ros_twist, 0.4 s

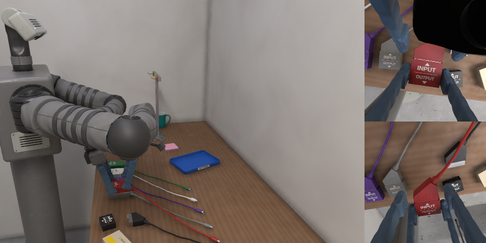R 302 -240 124, -25 6 -97, -24 -97 0, 70. L 248 -227 106, 25 -6 -97, -23 -97 0, 54. Camera 67 -1129 663, 43 84 -33, 89 -45 2

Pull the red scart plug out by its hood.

right_twist: {linear: {x: -0.008, y: 0.002, z: -0.030}, angular: {x: 0.00, y: 0.00, z: 0.00}}
right_gripper: {position: 0.070}
left_twist: {linear: {x: 0.000, y: 0.000, z: 0.000}, angular: {x: 0.00, y: 0.00, z: 0.00}}
left_gripper: {position: 0.039}
